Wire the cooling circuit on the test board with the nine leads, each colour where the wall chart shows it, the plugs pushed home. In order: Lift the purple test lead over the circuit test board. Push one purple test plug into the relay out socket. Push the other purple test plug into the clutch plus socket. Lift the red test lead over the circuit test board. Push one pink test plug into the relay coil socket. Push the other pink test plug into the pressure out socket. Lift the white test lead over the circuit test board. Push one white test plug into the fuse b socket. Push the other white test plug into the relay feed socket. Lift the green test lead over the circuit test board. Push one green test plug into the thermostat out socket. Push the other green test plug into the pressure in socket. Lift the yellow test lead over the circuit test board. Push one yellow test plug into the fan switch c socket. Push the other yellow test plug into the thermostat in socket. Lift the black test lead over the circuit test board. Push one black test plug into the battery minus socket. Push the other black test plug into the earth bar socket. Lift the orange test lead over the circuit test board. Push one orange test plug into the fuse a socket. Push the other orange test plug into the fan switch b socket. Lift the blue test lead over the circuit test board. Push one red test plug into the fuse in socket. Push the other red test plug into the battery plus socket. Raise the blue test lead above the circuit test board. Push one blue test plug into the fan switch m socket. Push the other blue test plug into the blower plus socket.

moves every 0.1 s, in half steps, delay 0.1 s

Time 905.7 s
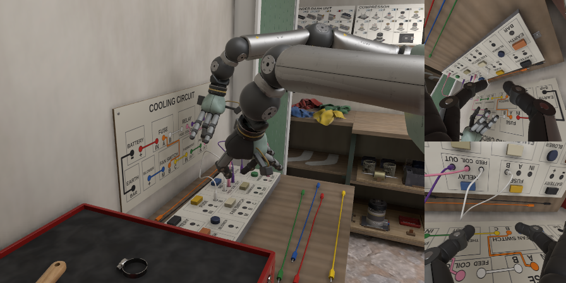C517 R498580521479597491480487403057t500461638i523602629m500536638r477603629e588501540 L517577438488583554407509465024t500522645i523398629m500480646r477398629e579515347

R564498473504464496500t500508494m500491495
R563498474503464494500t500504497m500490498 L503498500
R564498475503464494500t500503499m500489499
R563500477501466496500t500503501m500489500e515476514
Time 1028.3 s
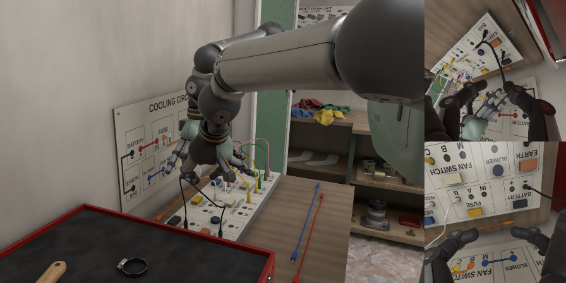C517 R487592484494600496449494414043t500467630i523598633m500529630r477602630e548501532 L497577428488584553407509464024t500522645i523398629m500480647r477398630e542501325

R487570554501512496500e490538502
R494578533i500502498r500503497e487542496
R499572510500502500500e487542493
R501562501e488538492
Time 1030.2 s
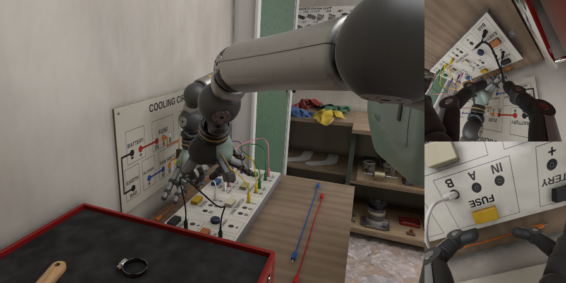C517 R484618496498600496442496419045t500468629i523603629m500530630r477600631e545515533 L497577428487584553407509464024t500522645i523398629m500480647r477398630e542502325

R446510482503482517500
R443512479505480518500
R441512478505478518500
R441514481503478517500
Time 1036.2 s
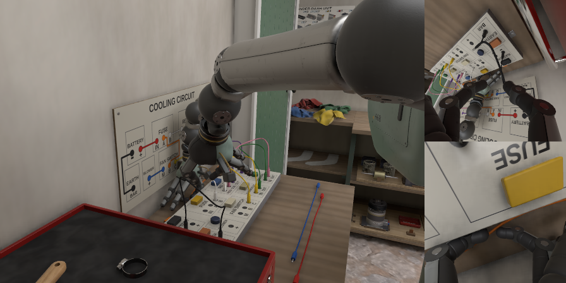C517 R480635514493599491437488423008t500482628i523603629m500508631r477600632e549527540 L497577428487584553407509464024t500522645i523398629m500480647r477398630e542502325

Rt500504501m500494499
R504504498t500504501m500494499
R504502498t500504501
R504498498t500505500
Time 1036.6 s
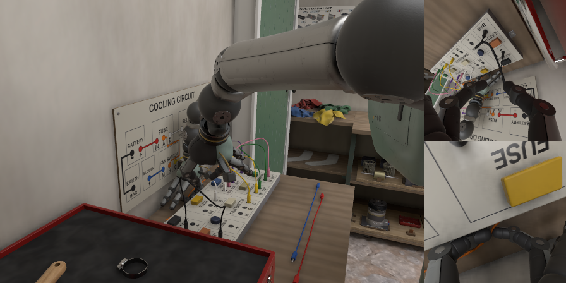C517 R480635514491599490437486424000t500486629i523603629m500503632r477600632e550527541 L497577428487584553407509464024t500522645i523398629m500480647r477398630e542502325

R504494498t500505500m500499499
R503488500t500505500
R503478500t500506499
R503470500t500506499
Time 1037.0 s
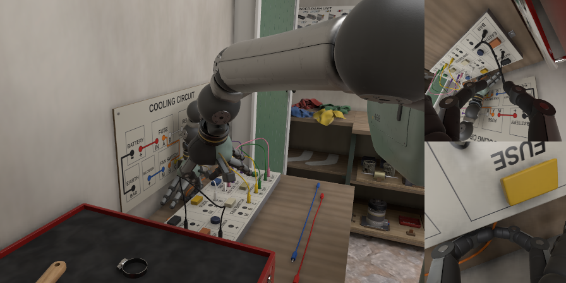C517 R480634514491599490437486424000t500489630i523603629m500504633r477600632e550527542 L497577428487584553407509464024t500522645i523398629m500480647r477398630e542502325

R501466499t500501499
R501466499t500503497i500498501m500492495r500502498
R501466499t500506495i500494505m500487491r500499501
R501468499t500508494i500494505m500484489r500495504
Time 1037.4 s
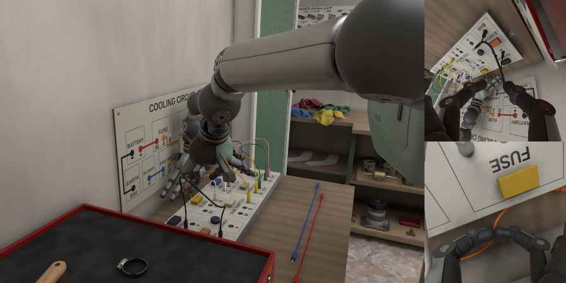C517 R480627514491599490437486424000t500490630i523601630m500505633r477599632e551523543 L497577428487584553407509464024t500522645i523398629m500480647r477398630e542502325

R503482500i500494505r500494505
Ri500494505r500493505
Ri500493505r500494504
Ri500493504
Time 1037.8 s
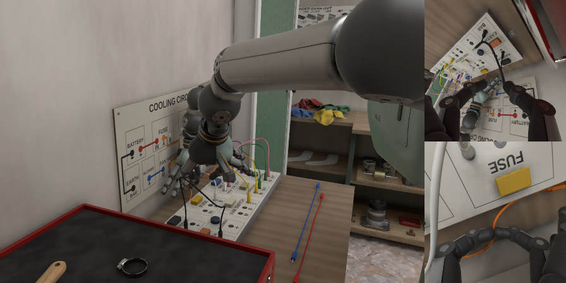C517 R480624514491599490437486424000t500491630i523594636m500504632r477592638e552521544 L497577428487584553407509464024t500522645i523398629m500480647r477398630e542502325

Ri500493504r500495503
Ri500493504r500494503
Ri500493504r500494503
Ri500493504r500495503
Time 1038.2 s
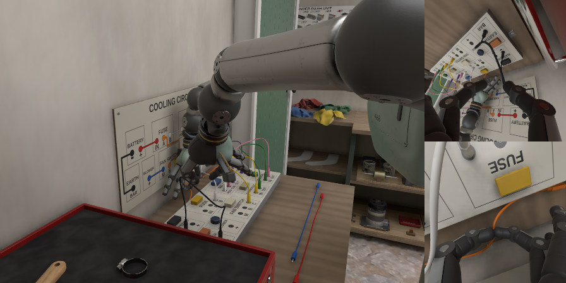C517 R480624514491599490437486424000t500491630i523585641m500504632r477585642e552521544 L497577428487584553407509464024t500522645i523398629m500480647r477398630e542502325

Ri500494503r500495503
hold
Ri500497501r500498501
R503488500
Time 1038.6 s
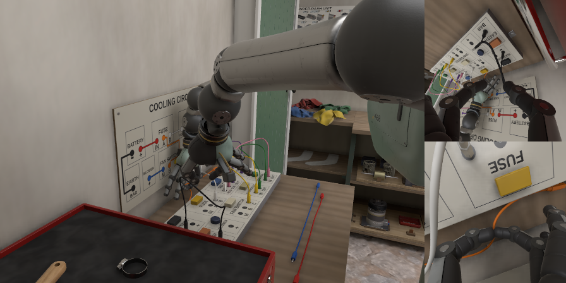C517 R480624514491599490437486424000t500491630i523579645m500504632r477580645e552521544 L497577428487584553407509464024t500522645i523398629m500480647r477398630e542502325

R503462500e500480497
R503436497496500502500e507464504
R504414493492498503500
R507402490487496507500
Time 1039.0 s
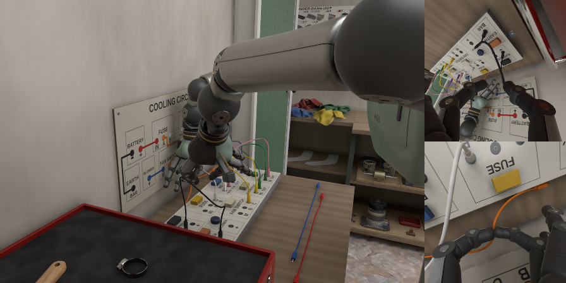C517 R480614514490599488437484424000t500491630i523577645m500504632r477580645e553517545 L497577428487584553407509464024t500522645i523398629m500480647r477398630e542502325

R508398488486496509500
R508396488485494510500r500499500
R508398486482494510500e535466524
R508398486482496510500
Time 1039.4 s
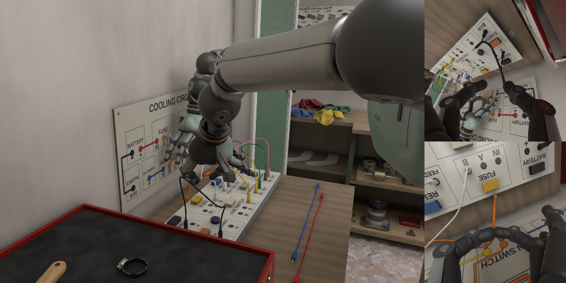C517 R481592511483596476442471424000t500491629i523577645m500504632r477579645e562509552 L497577428487584553407509464024t500522645i523398629m500480647r477398630e542502325

R507398487483496509500r500499500
R507400487482494508500
R507398484482494510500
R511400486482494510500
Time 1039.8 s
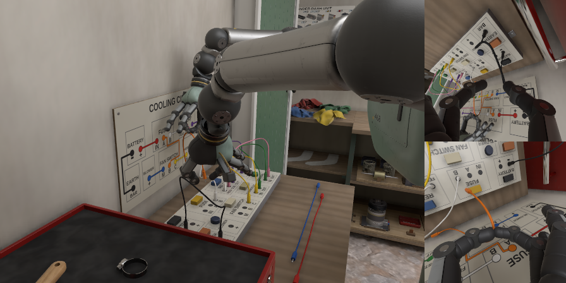C517 R482569508478590463447457427000t500491629i523577645m500505632r477578645e570503557 L497577428487584553407509464024t500522645i523398629m500480647r477398630e542502325

R516398483479494511500e532484516
R521402481478494512500e536488520
R529406478476494513500e540500524
R537410475474492516500e546512530 L505500510
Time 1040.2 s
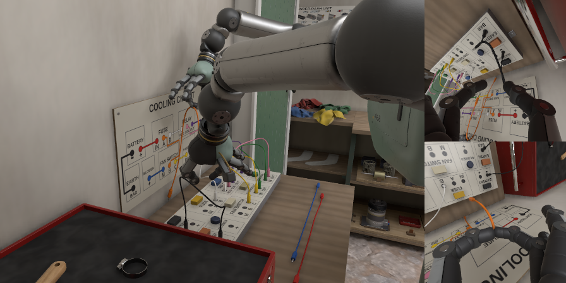C517 R486548504471581449455441432000t500491629i523577645m500505632r477578645e578500562 L497577428487584553407509464024t500522645i523398629m500480647r477398630e542502325

R544416473472492518500e552520532 L511504532
R552422474471492516500 L516510556
R557432471471492516500 L521514574
R557440471471492516500 L522514584
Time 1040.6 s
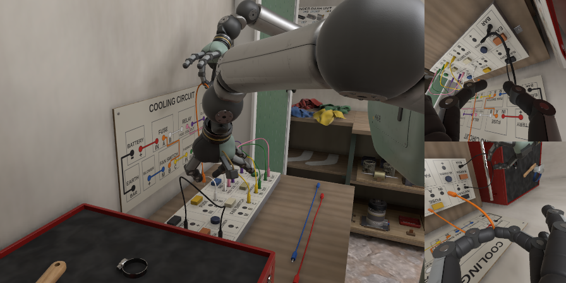C517 R496530498465564432468424444000t500491629i523577645m500505632r477578645e590504569 L499579436487584553407509464024t500522645i523398629m500480647r477398630e539502330

R556444473472492515500 L525516587501500501500e464502573
R552452474476492513500 L527516586e468502575
R542460476479494513500 L525516584e471506577
R531470482483496509500 L522520584e473514581
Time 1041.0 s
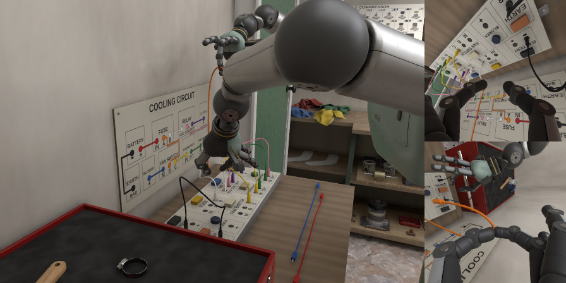C517 R507518492463546420480411458000t500491629i523577645m500505632r477578645e602512575 L504583456487584553407508464024t500522645i523398629m500480647r477398630e531502345

R515484490 L519528581e476520581
R505494494499498501500 L512540575e480526577
R501498496 L503554564e482538571
L499560551e486542558
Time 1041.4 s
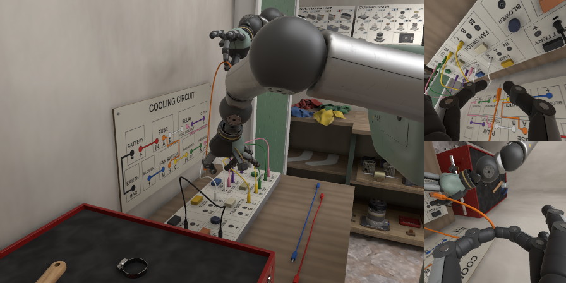C517 R510515491463541417483409462000t500491629i523577645m500505632r477578645e606514576 L507590474487584553407508464024t500522645i523398629m500480647r477398630e526506363

L497558535e490542546
L494552524e494536533
L495542517
L498528511
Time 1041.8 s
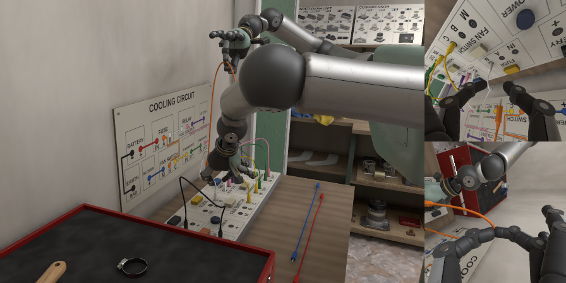C517 R510515491463541417483409462000t500491629i523577645m500505632r477578645e606514576 L505603482487584553407508464024t500522645i523398629m500480647r477398630e524514374

L499514504
hold
hold
hold
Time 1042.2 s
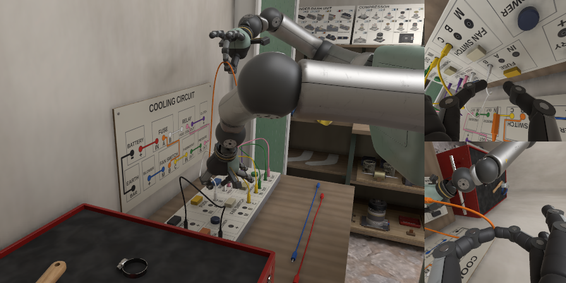C517 R510515491463541417483409462000t500491629i523577645m500505632r477578645e606514576 L505606483487584553407508464024t500522645i523398629m500480647r477398630e524517376

hold
hold
R501498496 L503496497
hold
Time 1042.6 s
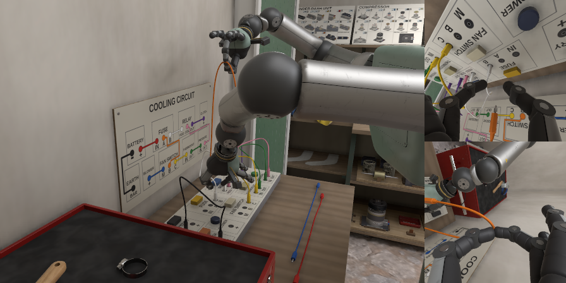C517 R510515491463541417483409462000t500491629i523577645m500505632r477578645e606514576 L505606483487584553407508464024t500522645i523398629m500480647r477398630e524517376

hold
hold
hold
hold
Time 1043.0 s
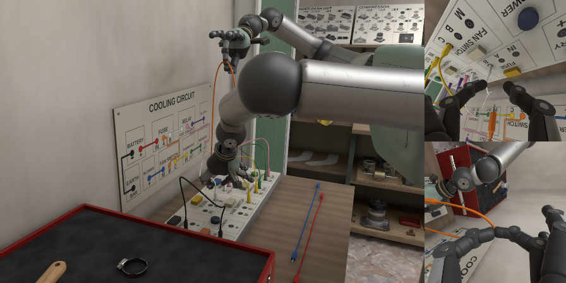C517 R509515490463541417483409462000t500491629i523577645m500505632r477578645e606514576 L505606483487584553407508464024t500522645i523398629m500480647r477398630e524517376

hold
hold
hold
hold
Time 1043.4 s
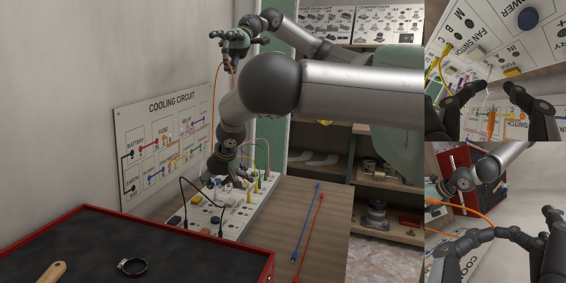C517 R509515490463541417483409462000t500491629i523577645m500505632r477578645e606514576 L505606483487584553407508464024t500522645i523398629m500480647r477398630e524517376

L499476510501490499500
L495454523501480499500
L492448531500476500500
L490450537500480500500
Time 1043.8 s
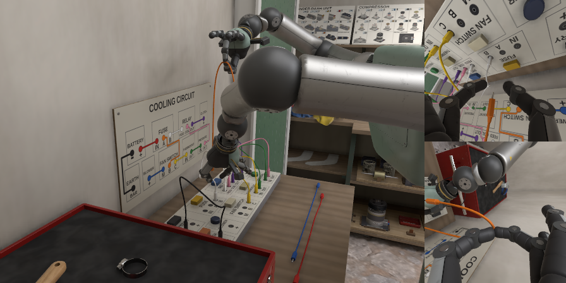C517 R509515490463541417483409462000t500491629i523577645m500505632r477578645e606514576 L503600486482583552411509455024t500522645i523398629m500480647r477398630e524515378

L488464533500488500500
L487478526
L492488514
L497494503
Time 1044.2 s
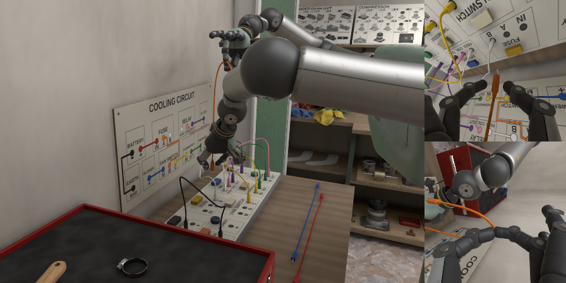C517 R509515491463541417483409462000t500491629i523577645m500505632r477578645e606514576 L500593493478584551415509449024t500522645i523398629m500480647r477398630e525512385

hold
hold
L505500494t500498500i500499500m500502500
L508500491t500495500m500505500
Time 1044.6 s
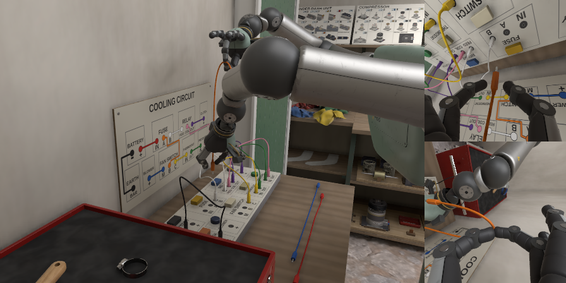C517 R509515490463541417483409462000t500491629i523577645m500505632r477578645e606514576 L500593493478583551415509449024t500521645i523398629m500480647r477398630e525512386

Lt500495500m500505500
Lt500495500m500505500
Lt500495500m500505500
L503500497t500495500m500505500
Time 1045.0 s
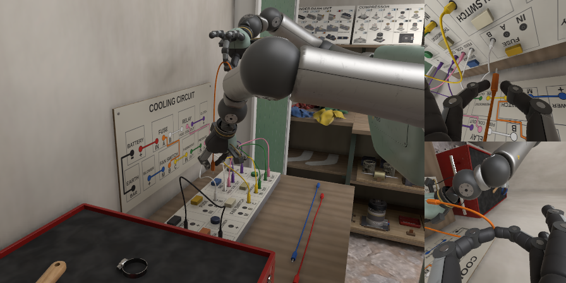C517 R509515490463541417483409462000t500491629i523577645m500505632r477578645e606514576 L501593492478583551415509449013t500516645i523397629m500485647r477398630e525512385

Lt500495500m500505500
R503500497 L500502497t500495500m500505500
R501512496 L498508496500510500500t500491496i500502501m500514494r500502501e500500503
R503524494 L500516494499522501500t500483491i500505504m500528484r500506505
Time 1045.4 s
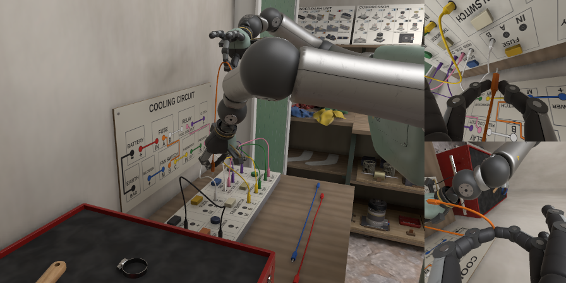C517 R509516490463541417483409462000t500491629i523577645m500505632r477578645e606514576 L501594492479584551414509449007t500513646i523397629m500488648r477398630e525512385

R501532493 L497520494499530501500t500476485i500506505m500537474r500506505
R498534493 L496524493500534500500t500477486i500506505m500536476r500506505
R498532493 L496526493500536500500t500476487i500506505m500537476r500506505
R500530492 L496528493499536501500i500506505r500507505
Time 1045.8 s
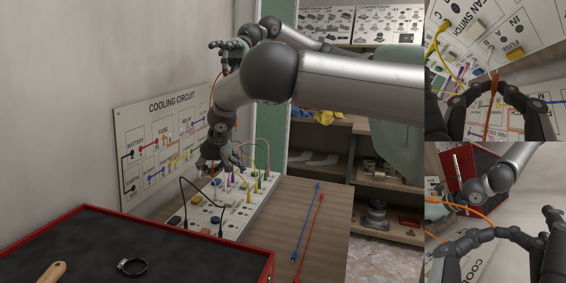C517 R509523490463541417483409462000t500491629i523577645m500505632r477578645e607516576 L500599491491584553405508471003t500511644i523404635m500490646r477405635e525514384

R501528493 L497528494499536501500i500507505r500507504
R503532494 L498532493500536500500t500482491i500507504m500530482r500507504
R500540494 L498540493500532500500t500488495i500505503m500522489r500507504
R500546494 L498546496500524500500t500490496i500505503m500519491r500507504
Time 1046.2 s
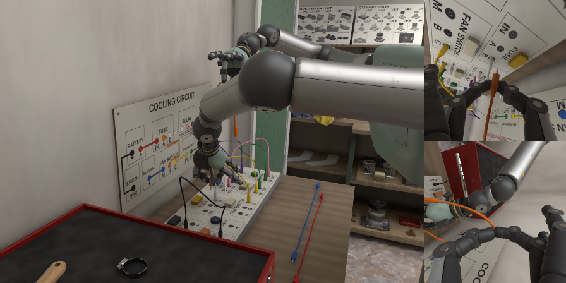C517 R508530489463541417483409462000t500491629i523577645m500505632r477578645e607518576 L499607491505584553400508497004t500511644i523412640m500490646r477413641e525517387

R501546496 L500546497500514500500i500506503r500507504
R503538497 L501536499i500505502
R504522496 L503522497
Li500504502r500501500
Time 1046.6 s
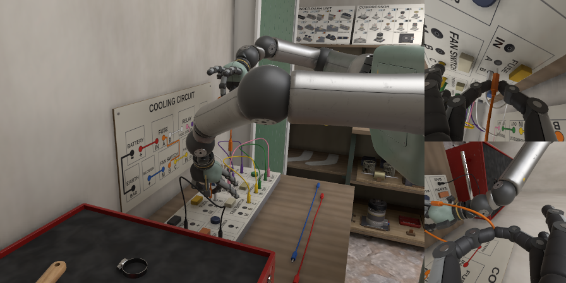C517 R508540488463541417483409462000t500491629i523577645m500505632r477578645e608520577 L499616490510585552401508507004t500512645i523419643m500490646r477420645e525523390

R503498497
hold
Lr500501500
hold
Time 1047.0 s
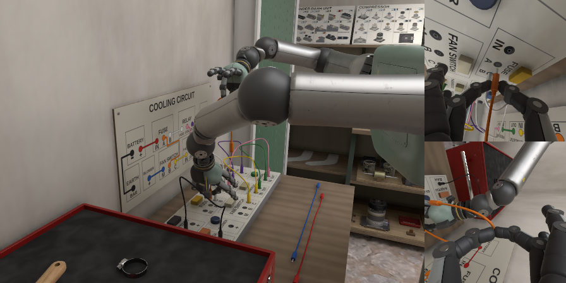C517 R508540488463541417483409462000t500491629i523577645m500505632r477578645e608521577 L499616490510585553401508506004t500512645i523422645m500490646r477421645e525524390

R503502497 L501502496
R503506497 L501506496501500499500
R503508497 L500508497
R501508499 L501508501
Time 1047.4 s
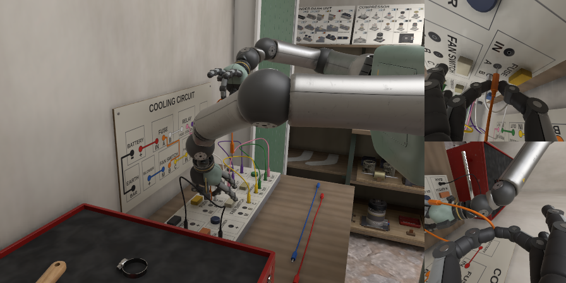C517 R508541488463541417483409462000t500491629i523577645m500505632r477578645e608521577 L499618490511584553401509506004t500512645i523422645m500490646r477422645e525525390

R501508499 L503506503
R503506497 L503506503500500500500
R503504497 L503504500
R503504497 L503504497
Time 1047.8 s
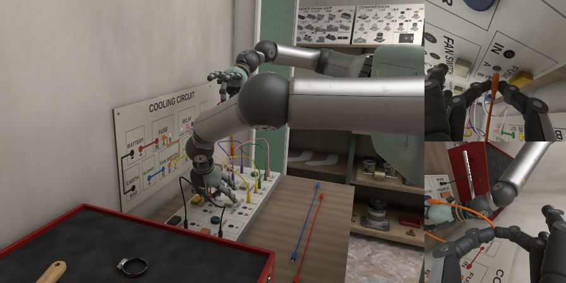C517 R508543488463541417483409462000t500491629i523577645m500505632r477578645e608521577 L499620491511584553401509506004t500512645i523422645m500490646r477422645e525526392

R503506497 L501506493
R503508497 L501510493
R501510499 L501512496t500487494m500521489
R501510499 L501516496t500484493m500525487
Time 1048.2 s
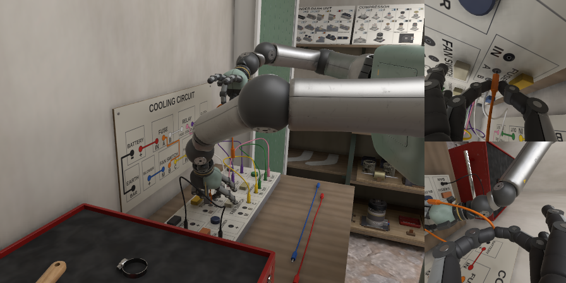C517 R508545488463541417483409462000t500491629i523577645m500505632r477578645e608522577 L499621491511584553401509507004t500512645i523422645m500490646r477422645e525527391

R501506499 L501518496t500482491m500528484
L501520493t500480490m500532481
L503522491t500478488m500535478
R500500497 L503524491t500477487m500537475
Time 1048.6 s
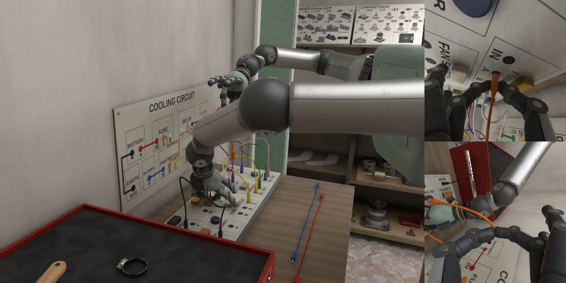C517 R508546488463541417483409462000t500491629i523577645m500505632r477578645e608522577 L499622491511584554401509507003t500511644i523422645m500490646r477422645e525528392

L500522492m500537476
L501516490
L503510491t500477487
L503502494
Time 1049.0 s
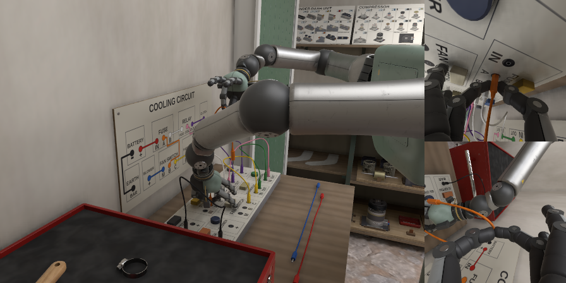C517 R508547488463541417483409462000t500491629i523577645m500505632r477578645e608522577 L499623491511584554401509507003t500510644i523422645m500489646r477422645e525529392

L503496494
L503492494
hold
L503496494
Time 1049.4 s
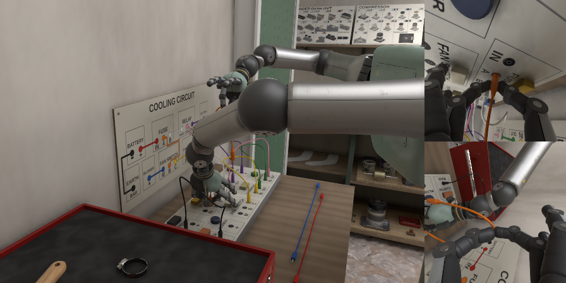C517 R508547488463541417483409462000t500491629i523577645m500505632r477578645e608522577 L499623491511584553401509507003t500511644i523422645m500490646r477422645e525529392

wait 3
Lt500484492m500526486
L500498494t500496499m500507498
Lt500501500m500500501
Lm500500499
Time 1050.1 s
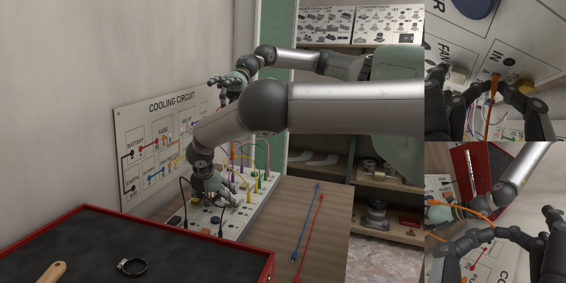C517 R508547488463541417483409462000t500491629i523577645m500505632r477578645e608522577 L499623491511584553401509507005t500511644i523422645m500489647r477422645e525529392

Lt500501499m500500499
Lm500500499
Lt500503499m500498499
Lt500508500i500490495m500493499r500490495
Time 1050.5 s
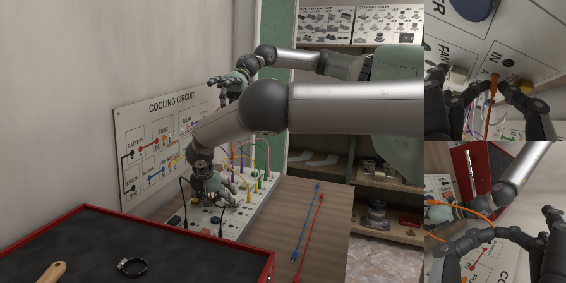C517 R508547488463541417483409462000t500491629i523577645m500505632r477578645e608522577 L499623490511584553401509506009t500513644i523422645m500486647r477422645e525529392

Lt500508501i500486492m500492499r500486492
Li500486492m500495500r500486492
Li500488491r500487492
Li500490492r500490493
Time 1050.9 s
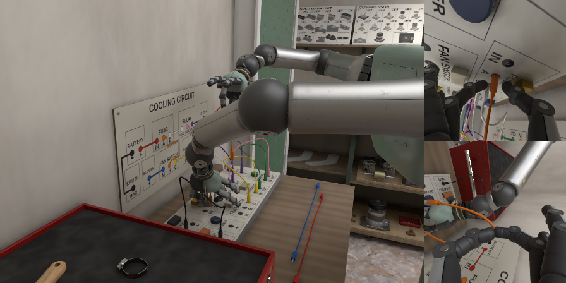C517 R508547488463541417483409462000t500491629i523577645m500505632r477578645e608522577 L499623490511584553401509506022t500520644i523410639m500480646r477410639e525529392

Li500496496r500492493
L503498497
R506498497 L501496490
R514500497 L498488470i500495496r500493494e497484480
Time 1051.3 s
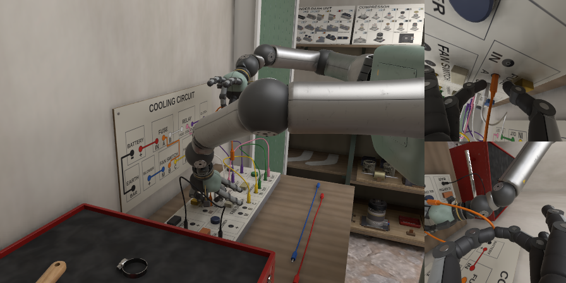C517 R508547488463541417483409462000t500491629i523577645m500505632r477578645e608522577 L499623490511584553401509506024t500521645i523405636m500479646r477402634e525529392

R518502495 L503476453500496500500
L522464447500486500500r500496496
L544456448500476500500i500496497
R503498497 L557452454500470500500i500496496
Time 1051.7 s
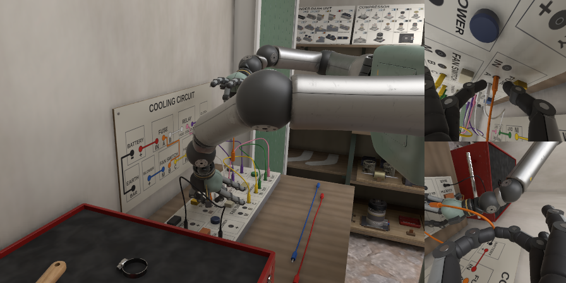C517 R510547488463541417483409462000t500491629i523577645m500505632r477578645e611523577 L500619482508584553400509501024t500521645i523402633m500479646r477397629e524524382

L563454463501470499500
L564456467501470499500e504476452
L561454467500468500500e506472462
L560454468500470500500i500499499e506470473
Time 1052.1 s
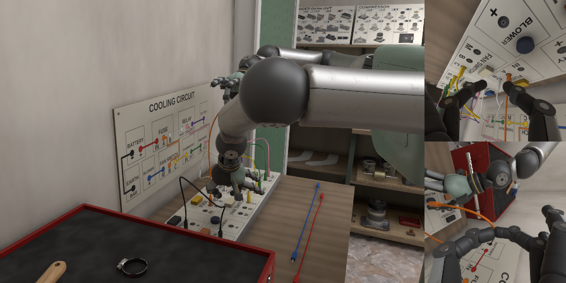C517 R510547488463541417483409462000t500491629i523577645m500505632r477578645e611522577 L513609474496584554403509479024t500521645i523399630m500479646r477398629e524518367

L553456476500472500500e505472489
L538454495500478500500e504468507
L519460509500486500500e503472520
L503468520e502478524
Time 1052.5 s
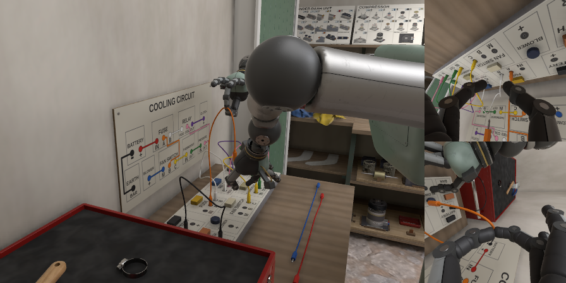C517 R511547488463541417483409462000t500491629i523577645m500505632r477578645e611523577 L523599469484584553409508459024t500521645i523398629m500479646r477398629e525511363

L494478521500498500500
hold
L501496501
hold
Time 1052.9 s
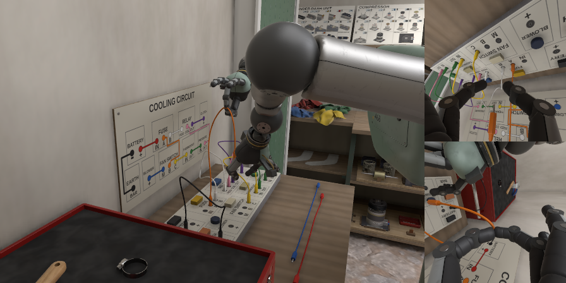C517 R510547488463541417483409462000t500491629i523577645m500505632r477578645e610523577 L522594474482584552411508456024t500521645i523398629m500479646r477398629e526507367

hold
L494474503500508500500
L486452509500514500500
L482444516500516500500
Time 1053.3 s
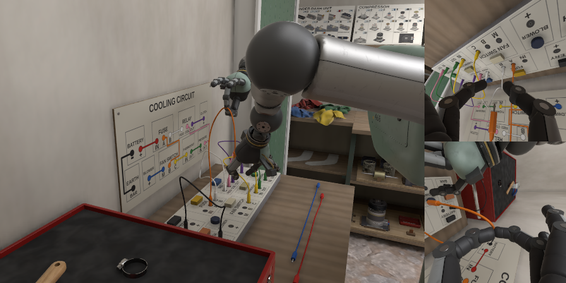C517 R510547488463541417483409462000t500491629i523577645m500505632r477578645e610523577 L522592474484584552410508458024t500521645i523398629m500479646r477398629e526506367

L485448522500514500500
L487462526500508500500
L491478527
L495490517
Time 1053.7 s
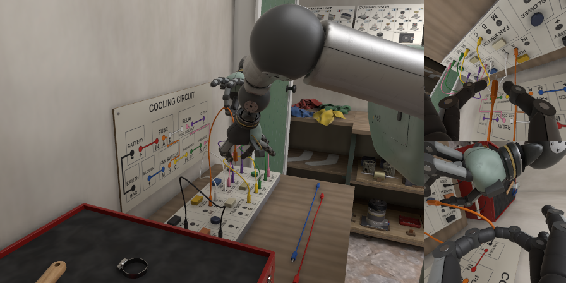C517 R510547488463541417483409462000t500491629i523577645m500505632r477578645e611523577 L518582479489584554406508467024t500521645i523398629m500479646r477398629e527502369

hold
hold
hold
hold
